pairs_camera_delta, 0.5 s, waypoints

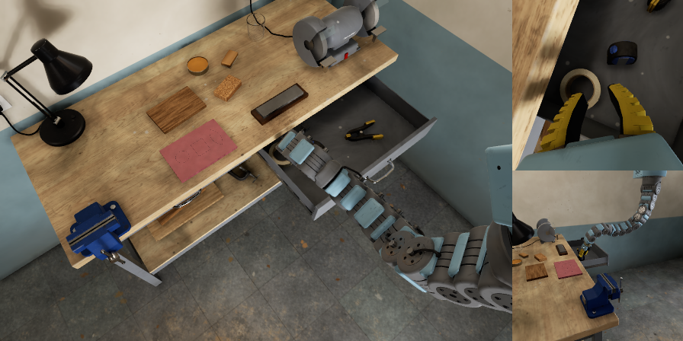R 149 -74 1297, 16 4 99, 95 28 -17, 39. Base. Camera 1222, -2 -47 -88

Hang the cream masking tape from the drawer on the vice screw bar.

position x=+6 y=+17 z=+97 rotation rx=-0.4 ry=+1.1 rz=+2.1 grip=-1 | base forward=+0 left=+0 turn_left=+0.0
